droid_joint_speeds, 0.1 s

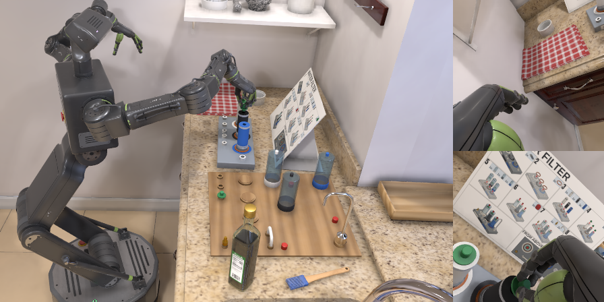R joints 108 18 -98 74 71 -84 78, 623 -94 185, 1 0 -100, 93 -36 1, 5, tips 15 36 124, 24 56 125, 6 57 125, -10 42 56, -22 42 51. L joints 112 107 -61 131 103 -98 26, 260 404 251, 0 -1 -100, -100 0 0, 96, tips 15 12 123, 21 -106 124, 4 -106 125, -13 -107 122, -28 -104 102. Torso joints 420. Base. Camera -107 -1471 1022, 36 74 -57, 92 -39 7

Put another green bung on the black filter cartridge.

[0.00, -0.02, -0.02, 0.01, -0.03, 0.01, -0.03, 1.00, 0.000, 0.000, 0.000, 0.000, 0.000, 0.000, 0.000, 0.000, 0.000, 0.000, 0.000, 0.000, 0.000, 0.000, 0.000, 0.00, -0.01, 0.00, 0.00, 0.00, 0.00, 0.01, 0.00, 0.000, 0.000, 0.000, 0.000, 0.000, 0.000, 0.000, 0.000, 0.000, 0.000, 0.000, 0.000, 0.000, 0.000, 0.000, 0.000, 0.000, 0.000, 0.00]
